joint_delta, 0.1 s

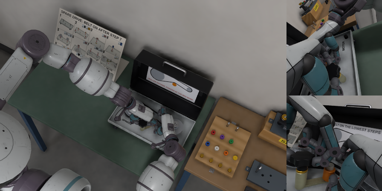R joints 12 17 7 95 69 -53 -32, 670 -241 862, 29 53 -80, 85 23 47, 27, tips 24 25 133, 25 91 135, 9 54 93. L joints 97 12 -124 92 68 -21 29, 602 -189 890, 0 0 -100, -37 93 0, 21, tips 26 -29 133, 26 -87 134, 9 -55 79. Torso joints 566. Base. Camera -102 -486 2537, 45 20 -87, 48 -88 5

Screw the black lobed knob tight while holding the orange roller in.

R500500500499500500500499t500501500i500500500m501500499 L501497498497510503493486t500492498i501507498m500499500 B500500500
